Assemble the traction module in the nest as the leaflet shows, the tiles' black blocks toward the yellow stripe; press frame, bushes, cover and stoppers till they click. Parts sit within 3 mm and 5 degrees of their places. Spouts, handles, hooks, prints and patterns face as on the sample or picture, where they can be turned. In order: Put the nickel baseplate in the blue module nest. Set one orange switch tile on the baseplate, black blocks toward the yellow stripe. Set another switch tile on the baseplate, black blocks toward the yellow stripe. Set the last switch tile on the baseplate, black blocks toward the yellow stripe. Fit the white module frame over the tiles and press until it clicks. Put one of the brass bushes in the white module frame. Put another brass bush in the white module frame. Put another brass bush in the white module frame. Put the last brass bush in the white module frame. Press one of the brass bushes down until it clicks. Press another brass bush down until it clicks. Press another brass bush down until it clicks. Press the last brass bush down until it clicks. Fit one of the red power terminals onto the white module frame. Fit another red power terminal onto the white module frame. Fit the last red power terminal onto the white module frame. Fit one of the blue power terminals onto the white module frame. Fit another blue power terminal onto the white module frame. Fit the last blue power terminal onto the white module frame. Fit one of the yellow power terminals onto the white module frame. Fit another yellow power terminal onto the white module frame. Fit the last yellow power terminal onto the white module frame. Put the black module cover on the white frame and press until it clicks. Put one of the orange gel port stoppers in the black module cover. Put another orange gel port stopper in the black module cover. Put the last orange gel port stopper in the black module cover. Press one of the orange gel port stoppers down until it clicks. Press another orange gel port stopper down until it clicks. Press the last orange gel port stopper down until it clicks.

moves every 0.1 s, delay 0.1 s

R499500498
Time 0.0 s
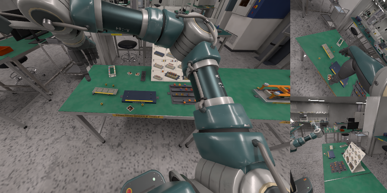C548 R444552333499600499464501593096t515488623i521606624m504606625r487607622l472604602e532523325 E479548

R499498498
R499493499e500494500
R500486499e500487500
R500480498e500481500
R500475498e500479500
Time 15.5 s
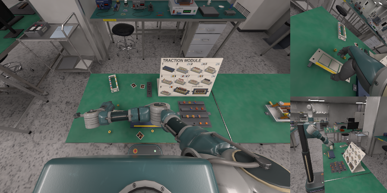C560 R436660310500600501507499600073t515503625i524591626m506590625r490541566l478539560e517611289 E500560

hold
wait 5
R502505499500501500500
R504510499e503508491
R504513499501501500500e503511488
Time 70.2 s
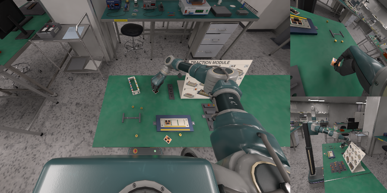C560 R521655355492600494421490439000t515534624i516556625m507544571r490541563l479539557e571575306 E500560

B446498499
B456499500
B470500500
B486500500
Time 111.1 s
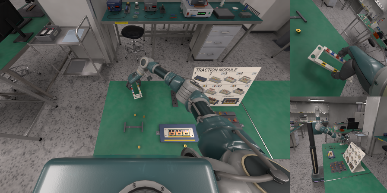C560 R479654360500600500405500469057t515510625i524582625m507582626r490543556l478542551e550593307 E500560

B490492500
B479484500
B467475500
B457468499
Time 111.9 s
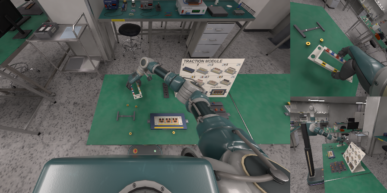C560 R479654359500600500405500469057t515510625i524582625m507582626r490543556l478542551e550593307 E500560

B455465500
B461471499
B471478499
B482487500
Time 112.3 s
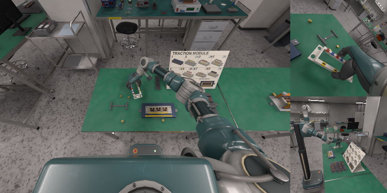C560 R479654360500600500405500469057t515510625i524582625m507582626r490543556l478542551e549593307 E500560

hold
hold
hold
hold
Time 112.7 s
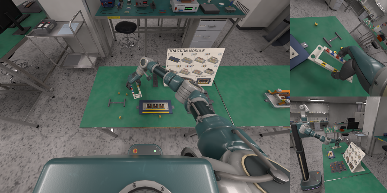C560 R479655360500600500405500469057t515510625i524582625m507582626r490543556l478542551e548593308 E500560

hold
hold
R500499498
hold
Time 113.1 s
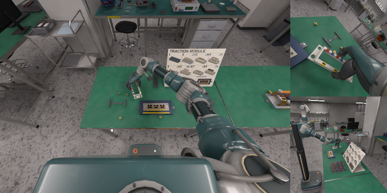C560 R479654360500600500405500469057t515510625i524582625m507582626r490543556l478542551e550593307 E500560

hold
R501499497500502500500
R503499495500505500500
R507499492500509500500
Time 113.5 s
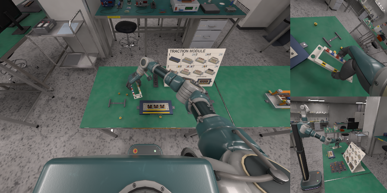C560 R479654359500600500405500470057t515510625i524582625m507582626r490543556l478542551e550593307 E500560

R508499491500512500500
R510498490500514500500
R510499489500514500500
R510499489500514500500
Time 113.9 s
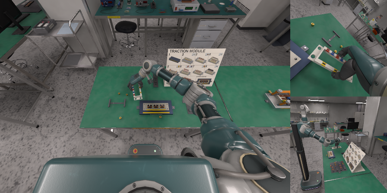C560 R483654356500600500401500485057t515510625i524582625m507582626r490543556l478542551e560596303 E500560

R509499489500514500500
R509499489500514500500
R510499489500514500500
R510499489500515500500
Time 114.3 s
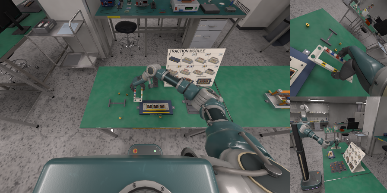C560 R487654352500600500400500505057t515510625i524582625m507582626r490543556l478542551e569598298 E500560

R510498490500515500500
R510499489500514500500e519500488
R510499489500514500500e518499489
R510499489500514500500
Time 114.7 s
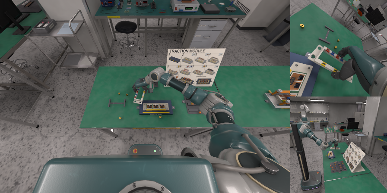C560 R492653349500600500403500525057t515510625i524582625m507582626r490543556l478542551e578599293 E500560

R510499489500515500500
R510499489500515500500
R510499489500515500500
R510498490500514500500
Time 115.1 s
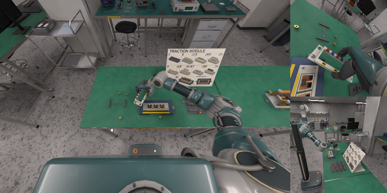C560 R496653344500600500411500545057t515510625i524582625m507582626r490543556l478542551e584600288 E500560

R511499489500515500500
R511499488500515500500
R511499488500516500500
R511499487499517500500
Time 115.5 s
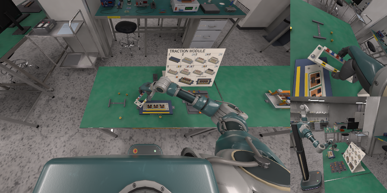C560 R501653340500600500422500563057t515510625i524582625m507582626r490543556l478542551e589602281 E500560

R512499487499518500500
R513499486500519499500
R514499486500519499500
R514499486500519500500
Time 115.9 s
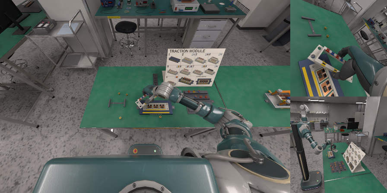C560 R506653335500600499440500580057t515510625i524582625m507582626r490543556l478542551e592605274 E500560

R514499487500519500500
R513500487500519500500
R512500487500518500500e503505486
R512501487500517500500
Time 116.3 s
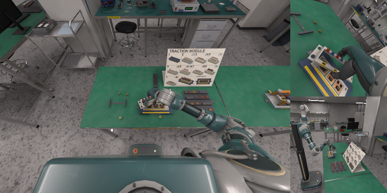C560 R512653330499600500464500593057t515510625i524582625m507582626r490543556l478542551e593608266 E500560

R511501488500516499500
R511503489500515499500
R509505490500513500500
R507508492500510500500
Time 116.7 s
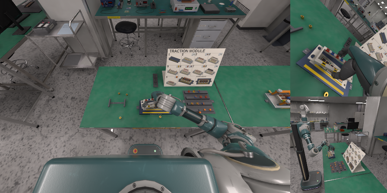C560 R517653326499600500486500599057t515510625i524582625m507582626r490543556l478542551e594611261 E500560

R504510494499507499500
R502507497499504499500
R500503498
R499500499
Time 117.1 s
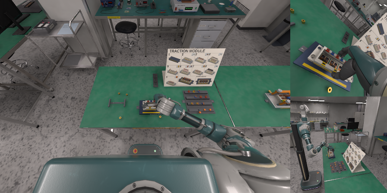C560 R520657324500600499498501600057t515510625i524582625m507582626r490543556l478542551e593613258 E500560

hold
hold
R499499499501500500500
hold
hold
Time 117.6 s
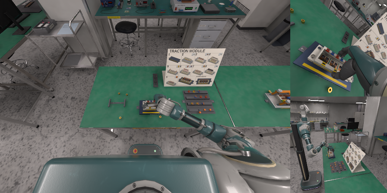C560 R520657323500600500498500600057t515510625i524582625m507582626r490543556l478542551e593613258 E500560

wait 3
R499504501499501499500
R499508502499501498500
R499510501499501498500
R499508500
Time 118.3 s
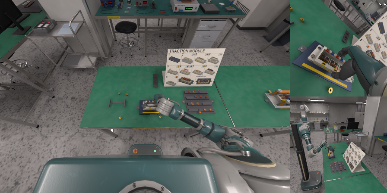C560 R520659324501600499499501600057t515510625i524582625m507582626r490543556l478542551e592613258 E500560

R499507499
R499506499
R499504499t502514499m499493498
hold
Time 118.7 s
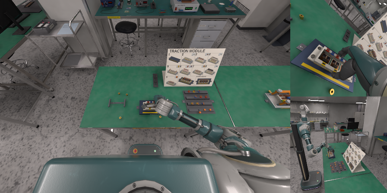C560 R520662324502600498499502600057t515510625i524582625m507582626r490543556l478542551e591614257 E500560

R499500499
hold
Rt501519498i499492500m500492499r500500501
Rt502533493i498485498m500485496l501499501
Rt504545487i498478496m500479494
R499504499
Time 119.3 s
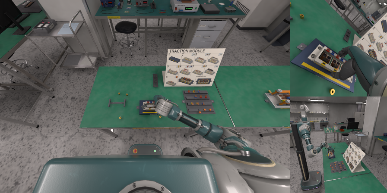C560 R520662324502600498499502600056t516511624i523582625m506581625r490543557l478541551e591614257 E500560

R499507499t504545486i499476496m499477493
R499511499r500501499l500501499
R499514499i498477496
R499517499e500501498
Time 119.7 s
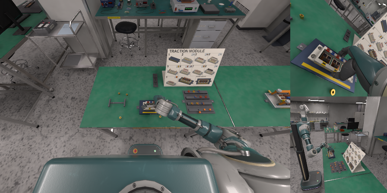C560 R520663325501600499499501600055t515510624i524581625m506580624r490543556l478542551e591615258 E500560

R500520499e500501498
hold
Rt504547487m500480496
hold
